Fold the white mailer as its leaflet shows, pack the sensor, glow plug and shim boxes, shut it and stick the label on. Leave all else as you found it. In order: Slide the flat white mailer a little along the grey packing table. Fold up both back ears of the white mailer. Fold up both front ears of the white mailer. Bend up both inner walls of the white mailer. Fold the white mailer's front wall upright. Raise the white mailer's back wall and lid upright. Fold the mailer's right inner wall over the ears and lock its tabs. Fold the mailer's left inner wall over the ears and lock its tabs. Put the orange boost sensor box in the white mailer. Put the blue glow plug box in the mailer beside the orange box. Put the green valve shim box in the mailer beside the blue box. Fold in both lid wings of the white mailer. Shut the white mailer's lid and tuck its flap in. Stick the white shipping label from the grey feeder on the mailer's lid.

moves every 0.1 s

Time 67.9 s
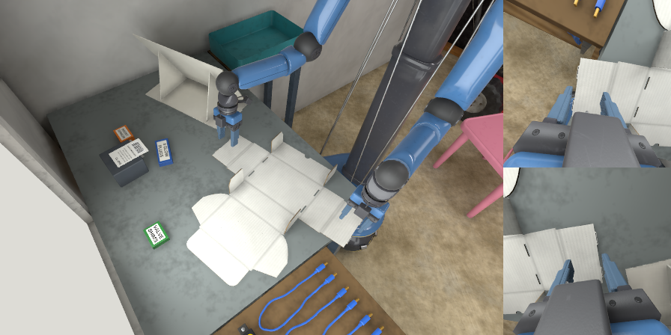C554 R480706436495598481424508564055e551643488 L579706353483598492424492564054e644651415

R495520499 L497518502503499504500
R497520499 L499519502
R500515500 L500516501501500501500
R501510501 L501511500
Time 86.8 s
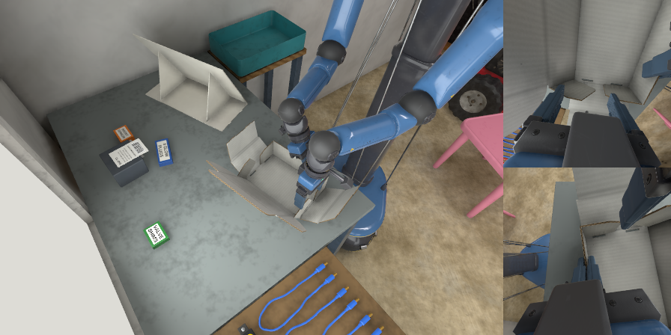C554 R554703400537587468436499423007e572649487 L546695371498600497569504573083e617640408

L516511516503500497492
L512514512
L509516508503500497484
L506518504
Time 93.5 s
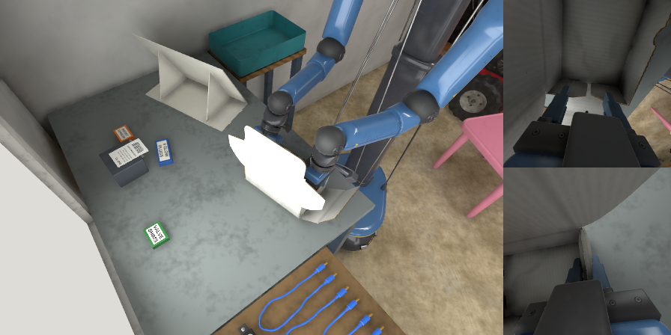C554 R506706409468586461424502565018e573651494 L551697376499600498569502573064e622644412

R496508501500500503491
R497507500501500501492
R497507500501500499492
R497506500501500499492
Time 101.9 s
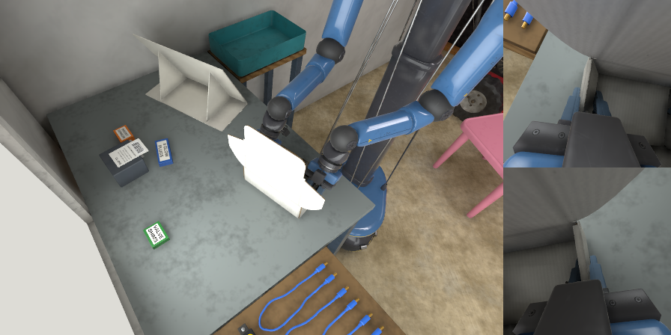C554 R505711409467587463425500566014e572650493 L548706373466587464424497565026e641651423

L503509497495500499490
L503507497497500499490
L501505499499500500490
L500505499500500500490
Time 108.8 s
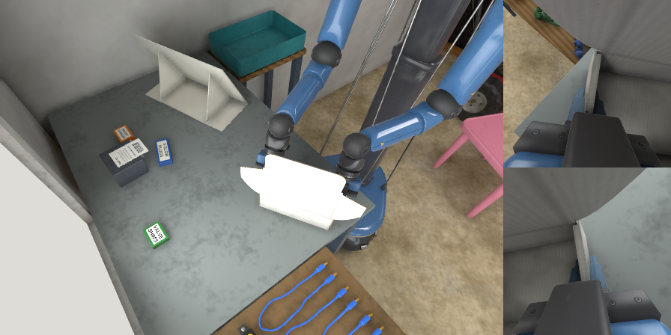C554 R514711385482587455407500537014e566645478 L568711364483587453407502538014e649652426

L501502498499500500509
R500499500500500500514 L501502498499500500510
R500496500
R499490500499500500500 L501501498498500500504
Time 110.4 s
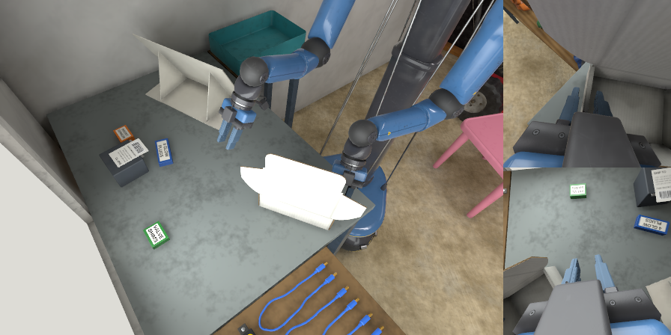C554 R480667401461586466432498573029e555641477 L568698364481584450407500537030e652653427

R458472522500516502500 L506484503
R458472522500516501500 L508486503
R458472522500516501500 L510488504501501499500
R458471522500516502500 L512489505
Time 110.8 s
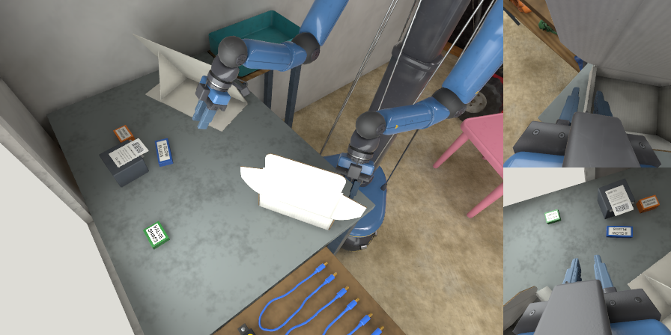C554 R461655411453585477452497588028e544634474 L571691366480585451408501538030e654653428

R459472522500516502500 L515492506501501499500
R459472521499516502500 L517494507502502499500
R459471522499516502500 L519496507502502500500
R460471522500516501497 L519497507501502500500
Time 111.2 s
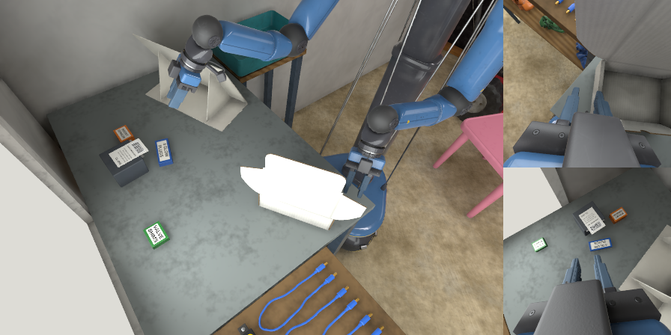C554 R444644419447584487472497596028e533625471 L578688368480586453409501540030e661653431

R460471522500516501500 L519497507501502499500
R459471522500516502500 L517497507502502499500
R459471522500516502500 L514497506
R460471522500516502500 L512498505501501499500
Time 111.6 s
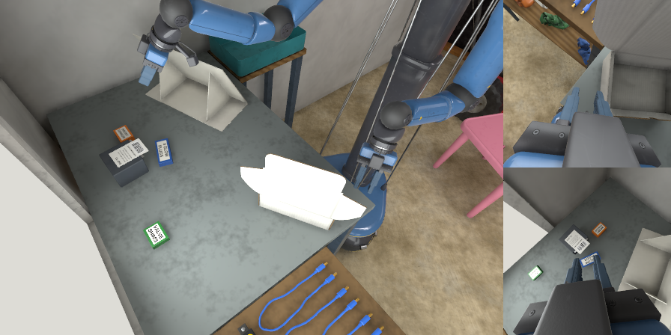C554 R426631429444583501497497600025e520610469 L586687371479587456410500543030e667652435

R462473521500515502500 L511498504
R467476519500513501500 L509499503500501499500
R476481513500509501500 L506499502500501500500
R485488508500506501500 L503499502
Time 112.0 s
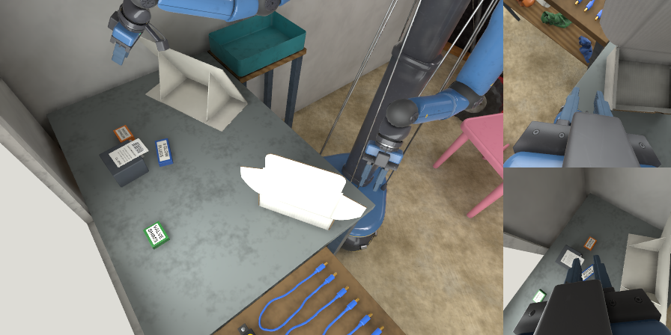C554 R409619438444582514520497598025e510590468 L590686373479588457411501545030e670652437

R494495503 L502500501
hold
hold
hold
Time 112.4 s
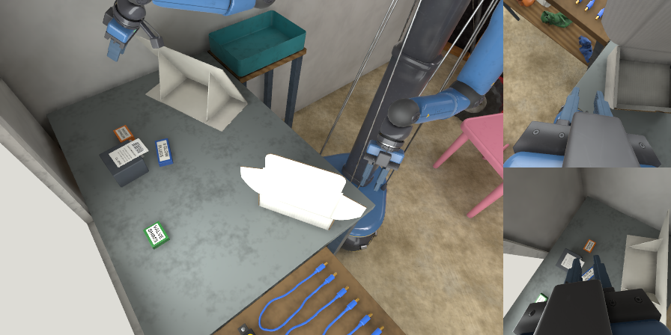C554 R407618439444581515522497597025e509587468 L591686373479588457411501545030e671652437

hold
hold
R501499501 L500499500
R501498503 L500498501
R501498503
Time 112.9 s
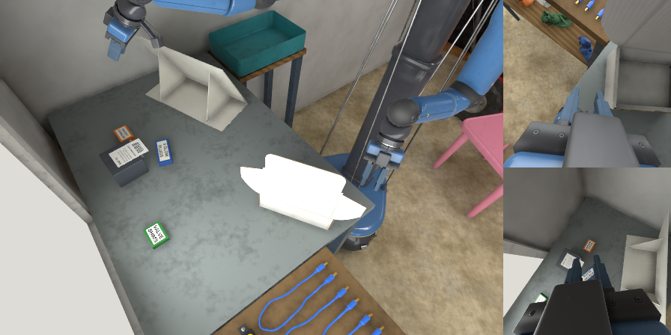C554 R408618440444581515522497597025e509588468 L590686373479588457411501545030e671652437

R501498502 L501499501
hold
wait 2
R500500501
R500500502500501500500 B500500501
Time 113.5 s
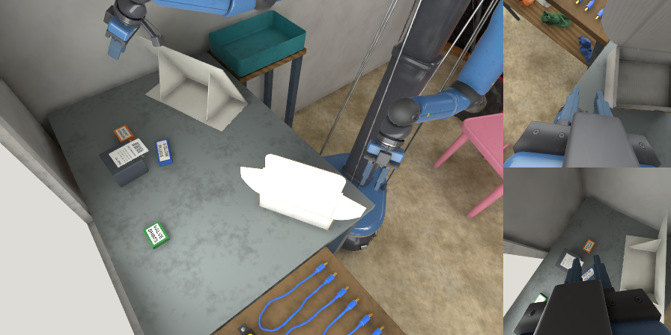C554 R408617440444581515522497597025e509589468 L591686373479588457411501545030e671652437

R500500504 B500500502
R499499506 B500500504
R499499508500501500500 B500499505
R500500509 B500499505
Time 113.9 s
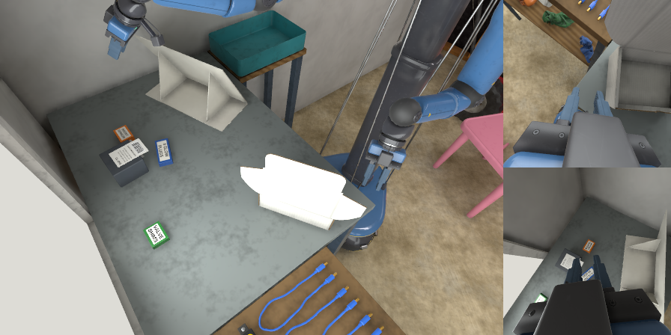C554 R408617440444581515523497597025e509589468 L592686373480588457410501543030e671652438

R499500510500501500500 B500500506
R498500512500502500500 B500500507
R498499513500502500500 B500499509
R498499515500502500500 B500499510
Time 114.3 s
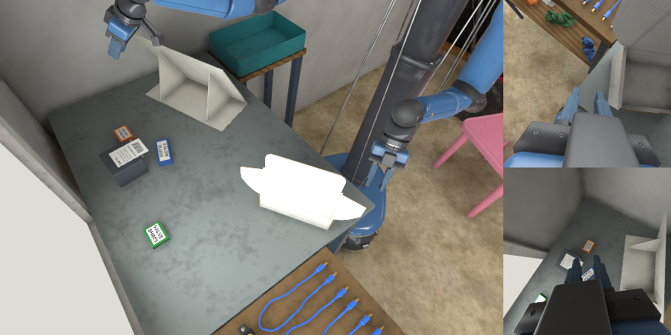C554 R408617441444581515523497597025e508591468 L594686372481588456409501541030e672652439

R498500517500502500500 B500499511
R498501519500502500500 B500499511
R497500520500503500500 B500499512
R497499521500503500500 B501499513
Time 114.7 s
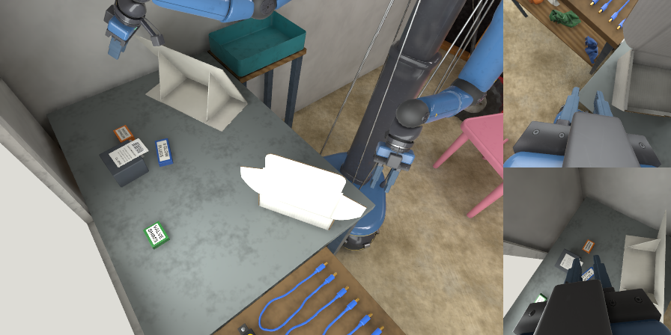C554 R408617441444581515523498597025e508594468 L598686371482588455407501538030e673652440

R498499522500503500500 B501499514
R497500524500503500500 B500499515
R497500525500503500500 B500499516
R497499527500504500500 B500498517
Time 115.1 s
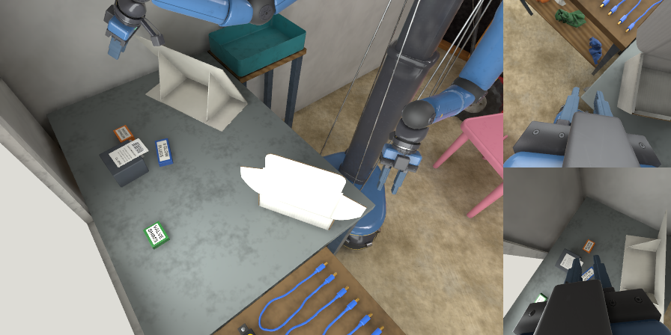C554 R408617441444582515523498597025e507598466 L602686370484588455406501534030e675652442

R497500529500504500500 B500498517
R496500529500504500500 B500499518
R496499530500504500500 B500499519
R497500531500504500500 B500498520
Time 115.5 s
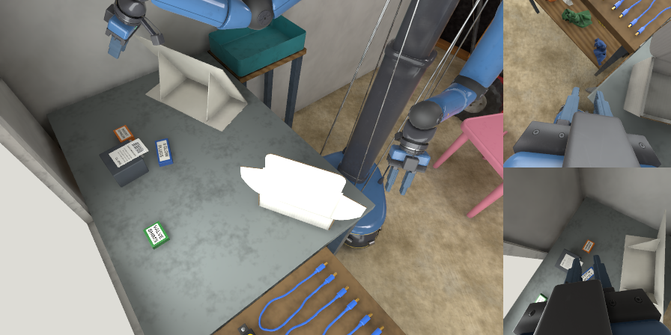C554 R408617442444582515523498597025e506601465 L609686368487588454404501528030e677652445

R496500532500504500500 B501498520
R495499533501504500500 B501498521
R496500534501505500500 B500498521
R496501535500505500500 B500498522
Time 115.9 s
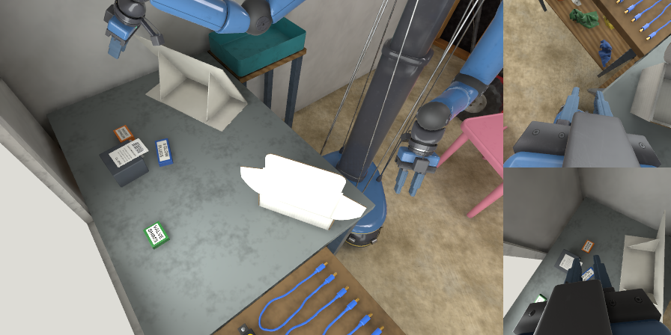C554 R407618442444582516523497597025e505604464 L616686367490588453402501522030e678652448

R496499536500505500500 B500499522
R496499536500505500500 B500499523
R496500536500505500500 B500498523
R496499537500504500500 B501498523
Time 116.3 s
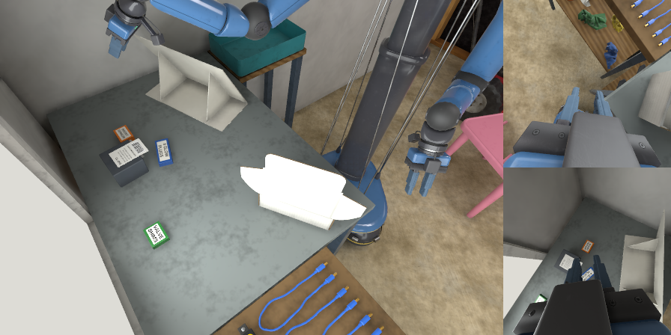C554 R408617442444582516524498597025e505607463 L623686367493588452401501515030e680652452

R495499538500505500500 B501498524
R495500538500505500500 B501498524
R496501538500505500500 B500498524
R496500539500505500500 B500498524
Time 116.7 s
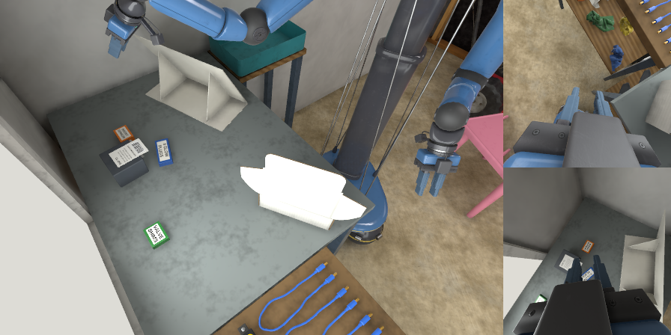C554 R407618443444582515524498597025e504610461 L632686366497588452400501507030e682652456

R496499539500505500500 B500498525
R496499539501505500500 B500498524
R496500538501505500500 B500498524
R495500538500505500500 B501498524
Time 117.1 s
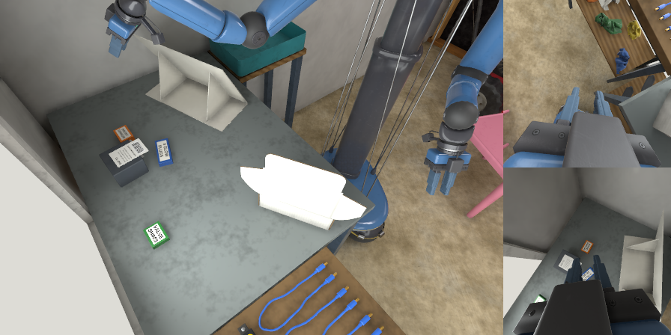C554 R408617443444582516523498597025e503612459 L640686367501588452400501499030e683652460

R495500538500505500500 B501498525
R496500538500505500500 B500498524
R496500538500505500500 B500498524
R496499538500505500500 B500498524
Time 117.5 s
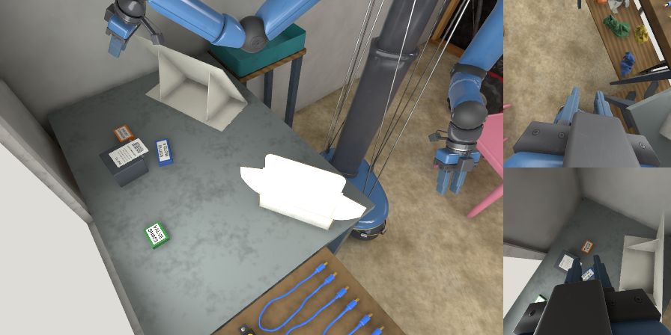C554 R407618443444582515524498597025e503613457 L648686368504588452400501492030e684652464

R496499537500505500500 B500498524
R496499537500505500500 B500498523
R496499536500505500500 B501498522
R496500535501505500500 B501498522
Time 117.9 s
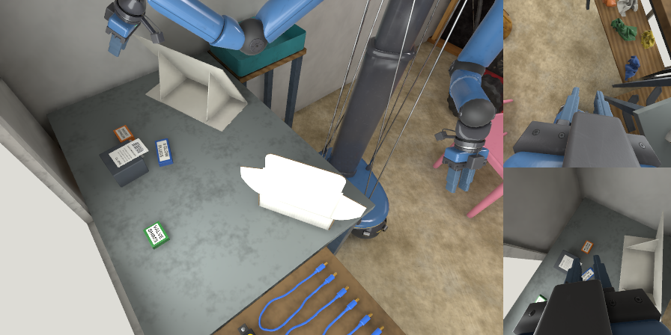C554 R407617444444582515524498597025e502615455 L656686370508588453401501485030e684652468

R496501534501505500500 B500498522
R496500533500504500500 B500498521
R497499534500504500500 B500499521
R497499533500504500500 B501499520
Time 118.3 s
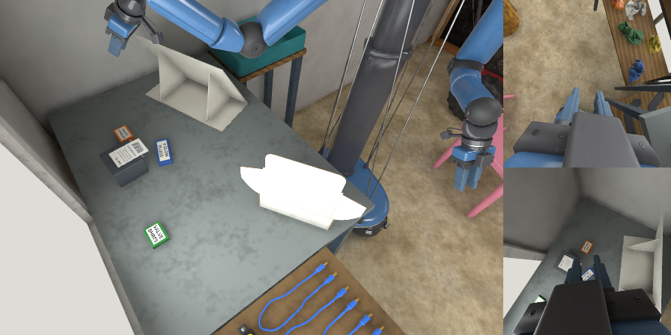C554 R407617444444582516524497597025e502616454 L663686372511588453402501478030e685652472

R497500531500504500500 B500498520
R496499530500504500500 B500498519
R496500528500504500500 B500499518
R496500528500504500500 B501499517
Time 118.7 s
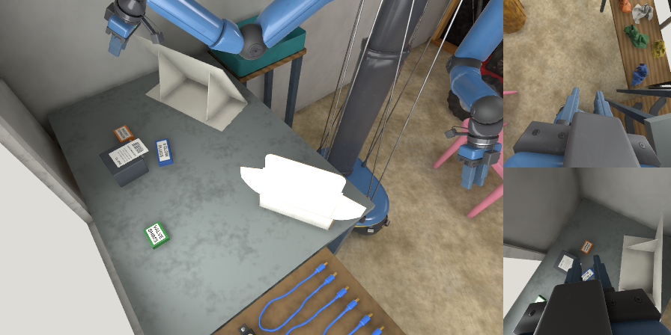C554 R407618444444582516524498597025e502616452 L669686374514588454404501473030e685652475

R497499526500504500500 B500498517
R498499525500503500500 B500498516
R498499524500503500500 B500499515
R497500523500503500500 B501499514
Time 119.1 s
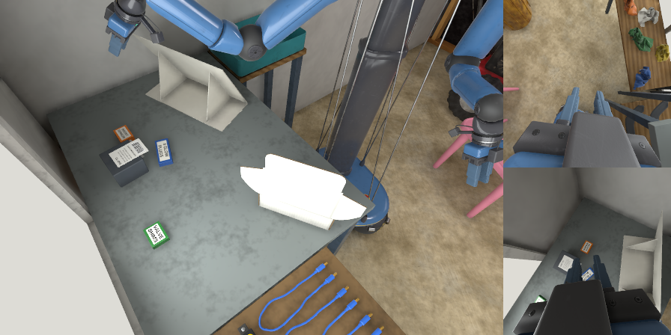C554 R407617444445582516524498597025e502616451 L673686376516588455405501468030e685652478

R497500521500503500500 B500499514
R498500520501503500500 B500499513
R498500518501502500500 B500499512
R498499517500502500500 B500499510
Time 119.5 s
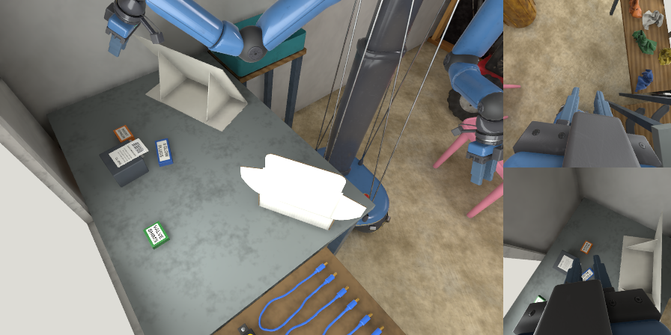C554 R407617444444582516524497597025e502617450 L677686378518588455407501464030e684652480

R498500515500502500500 B500499509
R499500514500502500500 B500499509
R499500512 B500500508
R499500510500501500500 B500500506
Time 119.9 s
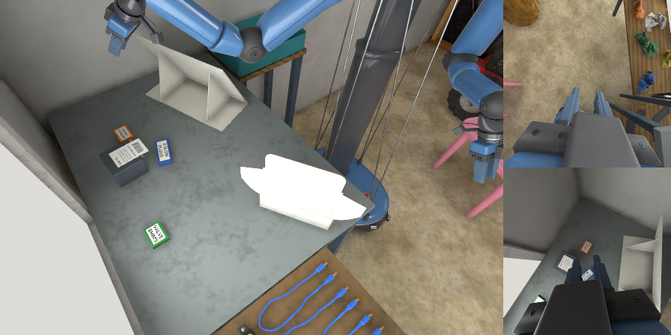C554 R407618444445582516524497597025e503617449 L680686379519588456408501462030e684652482

R499499508 B500500505
R499499507500501500500 B500499505
R499500505 B500499504
R500500503500501500500
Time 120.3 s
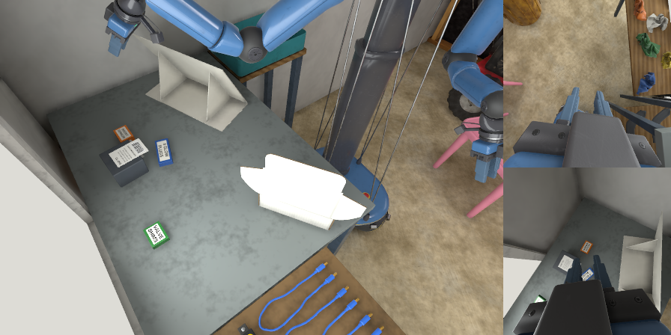C554 R407617444444582516524497597025e502617449 L681686380519588456408501461030e684652482

R500500502 B500500501
hold
hold
hold
R500500500 L500501500
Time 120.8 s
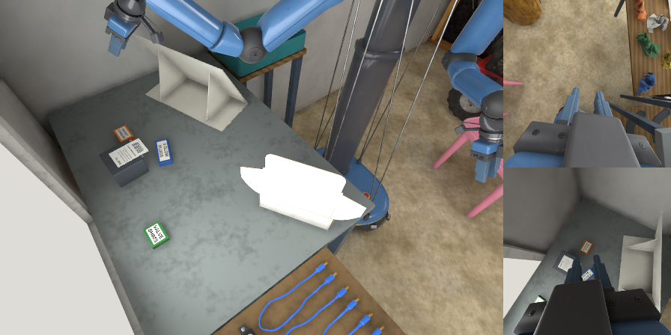C554 R407617444445582516524497597025e503617449 L681686380519588456408501461030e684652483

R500503500e500504500 L500503500e500504500
R500508500e500508500 L500507500e500508500
R500512500e500512500 L500511500e500512500
R500515500e500516500 L500515500e500516500
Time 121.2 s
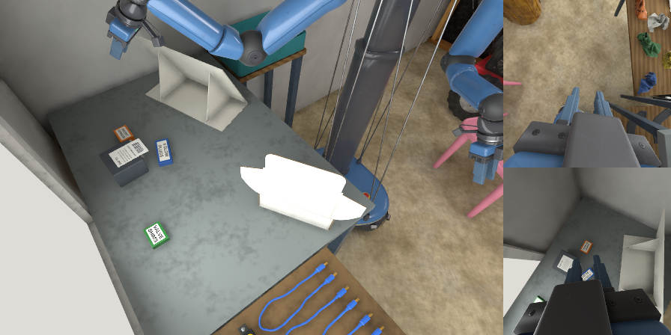C554 R407621444445582516524497597025e503620449 L681689380520588456408501461030e684655483

R500519500e500519500 L500519500e500519500
R500522500e501521500 L500523500e500520501
R500525500e502523501 L500526500e500520501
R500523500e501522500 L500523500e500520501
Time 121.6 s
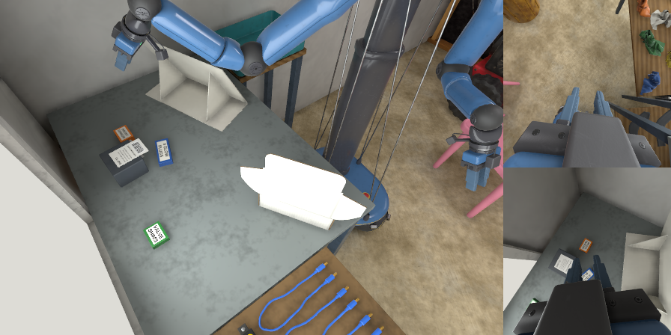C554 R407631444444582516524497597025e503629449 L681699380519588456408501461030e684664483

R500521500e501521500 L500520501e500520500
R501520500e500520500 L500519501e500520500
R501520500e500520500 L500520500e500520500
R500518500e499519500 L501519500e500520500
